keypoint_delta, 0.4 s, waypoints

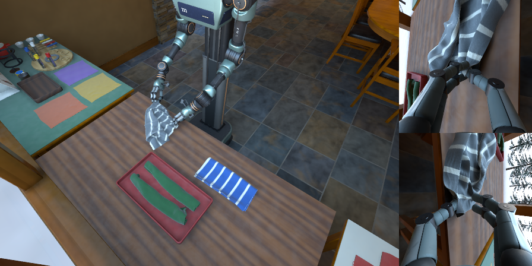R -292 909 989, -19 55 -82, -37 -81 -46, 22, tips 0 -20 145, 12 20 146, -12 20 146. L -146 907 800, -72 68 -15, 47 64 61, 0, tips 0 4 145, 12 -1 146, -12 -1 146. Base. Camera 1724, 0 78 62, 100 0 0

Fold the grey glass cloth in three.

R497498497503500502508518508t500505499i500497500m500497500 L500500500t500479487i500516491m500515491 B500501500
